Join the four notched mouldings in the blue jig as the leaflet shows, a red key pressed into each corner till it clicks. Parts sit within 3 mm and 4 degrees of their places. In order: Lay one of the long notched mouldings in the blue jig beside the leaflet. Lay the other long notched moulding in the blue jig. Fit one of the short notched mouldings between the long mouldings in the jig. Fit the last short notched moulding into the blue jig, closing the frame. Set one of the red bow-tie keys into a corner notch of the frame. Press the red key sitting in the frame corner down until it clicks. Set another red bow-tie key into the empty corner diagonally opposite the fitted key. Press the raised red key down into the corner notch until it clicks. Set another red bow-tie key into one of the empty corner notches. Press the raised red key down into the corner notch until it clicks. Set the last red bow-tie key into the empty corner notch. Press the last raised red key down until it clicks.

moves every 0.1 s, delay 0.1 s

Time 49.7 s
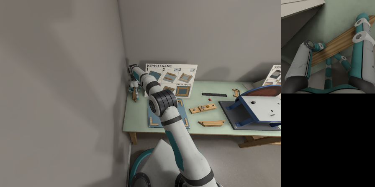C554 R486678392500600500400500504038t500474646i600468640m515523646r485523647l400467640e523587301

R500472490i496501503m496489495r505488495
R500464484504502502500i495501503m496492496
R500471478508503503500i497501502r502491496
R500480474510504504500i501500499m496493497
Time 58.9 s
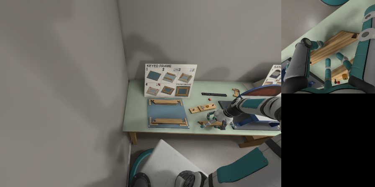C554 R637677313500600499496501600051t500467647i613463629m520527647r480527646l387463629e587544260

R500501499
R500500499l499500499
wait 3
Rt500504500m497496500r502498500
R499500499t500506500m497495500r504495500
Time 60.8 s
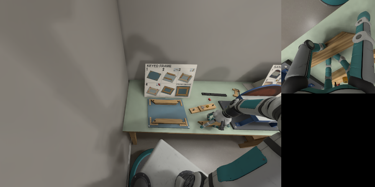C554 R637679313500600500496500600032t500475646i602467639m513520646r487520646l399467640e587544260

Ri503499498r502491496l497499498
hold
Ri503499498l497499498
Ri503499498l497499498
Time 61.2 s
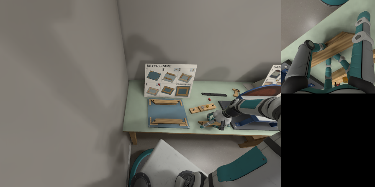C554 R637679313500600500496500600032t500475646i604466637m513520646r487520645l397466638e587544260

hold
Ri503499498l497499498
hold
hold
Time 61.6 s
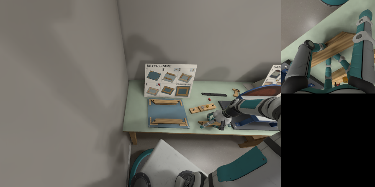C554 R637679313500600500496500600032t500475646i607465635m513520646r487520645l394466636e587544260

hold
R497479500502499499500
R492459501504498496500
R481450503509494492500
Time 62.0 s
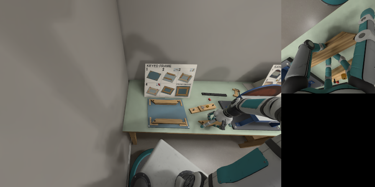C554 R635670313502600503494498600032t500475646i608465634m513520646r487520645l395466636e582540255

R471452505513489488500
R463459509516486486500
R457467511517485485500
R450477512515482487500
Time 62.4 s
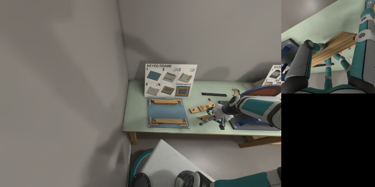C554 R621653318520595526473479594032t500475646i608465634m513520646r487520645l395466636e562530237

R445483513512480490500
R443489514507478493500
R442492514502477496500
R441496514500477497500
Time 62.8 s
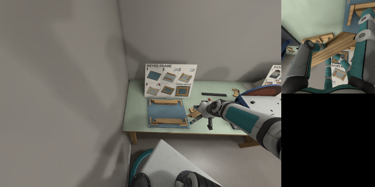C554 R597647325520588543443475578032t500475646i608465634m513520646r487520645l395466636e554529224

R440498514499476498500
R440499513498476498500
R440500512498476497500
R440501512497476498500
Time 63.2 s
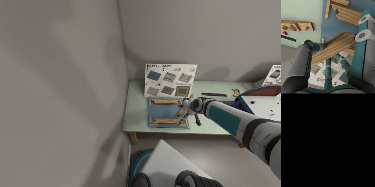C554 R571647331509588546419480555032t500475646i608465634m513520646r487520645l395466636e553529222

R440503511493476498500
R441505511487477498500
R443507510482479498500
R447512510479481498500
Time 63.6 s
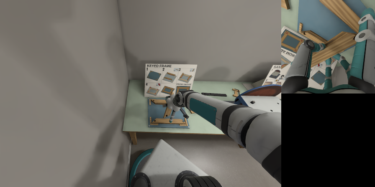C554 R546649335500595532404490528032t500475646i608465634m513520646r487520645l395466636e553529233

R451518509478482498500
R460525507481485498500
R469530504486489498500
R480529502491493499500
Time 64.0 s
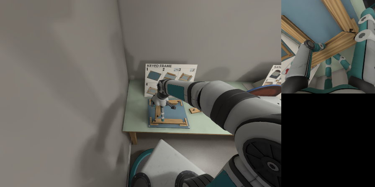C554 R528659337500600505400499508032t500475646i608465634m513520646r487520645l395466636e547535255

R488524501495495499500
R495516499
R498509499499500500500
R500504499
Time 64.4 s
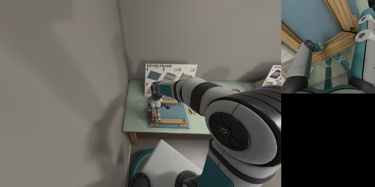C554 R525667338501600500400501503032t500475646i608465634m513520646r487520645l395466636e544538262

R500502500
hold
hold
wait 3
R499501498500499498500
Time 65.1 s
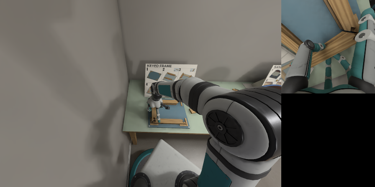C554 R525668338501600499400501504032t500475646i608465634m513520646r487520645l395466636e544539263

R498504498500498497500
R498507499
R499507499500500499500
R501507499
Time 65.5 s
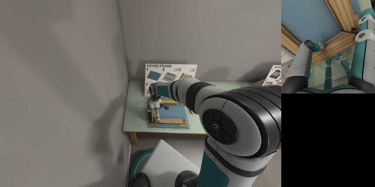C554 R524671338503600499400503502032t500475646i608465634m513520646r487520645l395466636e543540265

R502507499
R503506499
R502505499
R501504499
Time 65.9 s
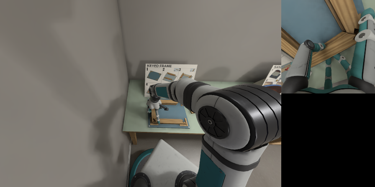C554 R525674338504600499400504502032t500475646i608465634m513520646r487520645l395466636e542541267

R500503499
R500502498
R500502498i502499498l497499498
hold
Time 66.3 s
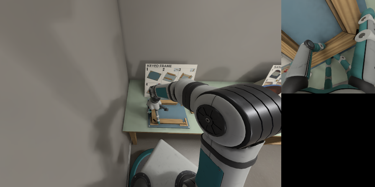C554 R525675338504600500400504502032t500475646i608465634m513520646r487520645l394465635e542541267

Ri502499498l497500498
Ri502500498l497500498
Ri502500498l497500498
Ri502500497l498499498
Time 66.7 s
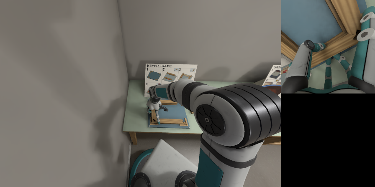C554 R525676338504600499400504502032t500475646i610464631m513520646r487520645l390465632e542541268

hold
Rt500509496m498494498r502493498l498499498
Rt500503499i500500501m499498499r501498499l499500499
Rt500499500i500500501m501500500r500501500l500501500
Rm501501500
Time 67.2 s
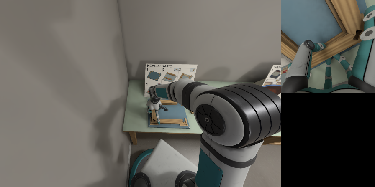C554 R525676338504600499400504502034t500474646i612464630m513520646r487521646l390465632e542541268

Rt500499500i499500501r499500500l499500499
R501499499t500499500m501501500r499501500
R501496499t500497500m502502500r497502500
R502480499502500501500t500493500i501500499m506506500r494506500l496498496
R504462498505499502500t500494500
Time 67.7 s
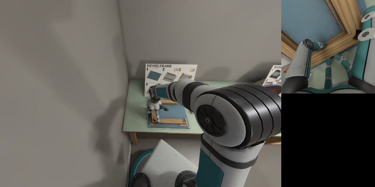C554 R525673337504600500400504502042t500469646i611464631m516523646r484523646l392466634e543540265

R512449497511498502500m504504501r496504501
R519445496516497503500i501499499
R522445495520497503500l496498496
R524448495522497503500
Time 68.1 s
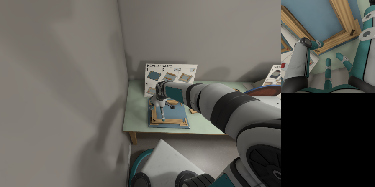C554 R532650337499598522400499499052t500466646i612463629m520527647r481527647l390465632e550531241

R531453494521498501500
R539458494517499498500
R547466493511501496500
R553474492505503495500
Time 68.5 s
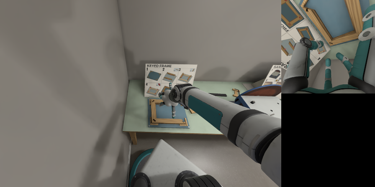C554 R547632336499589546400501497052t500466646i612463629m520527647r480527647l388464630e554529217

R557483490501504494500
R559489488499505494500
R559494487498505494500
R559498485498505494500
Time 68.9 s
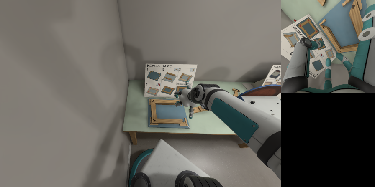C554 R572627331509588546400508503052t500466646i612463629m520527647r480527647l388464630e551530210

R559500484498506494500
R559500482498507495500
R559500480498507495500
R558500479498507495500
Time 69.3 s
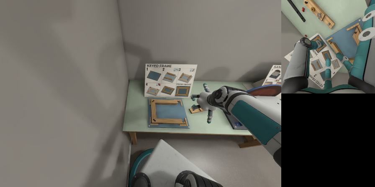C554 R597626323519588543402515511052t500466646i612463629m520527647r480527647l388463630e548530211

R555501479498507495500
R552501479498508496500
R543500481498507497500
R533500485499506498500
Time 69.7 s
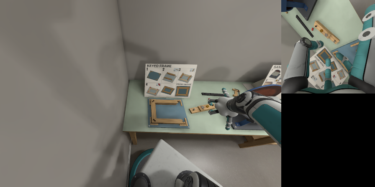C554 R618626315527588539404521520052t500466646i612463629m520527647r480527647l388463630e547530215

R519501491
hold
hold
R500499499
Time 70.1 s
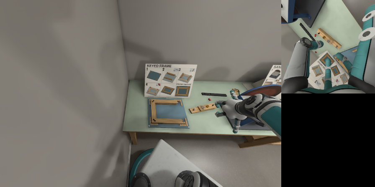C554 R623627313529588538405522523052t500466646i612463629m520527647r480527647l388463630e547530216

R501499499
B502498500
B505493500
B510486500
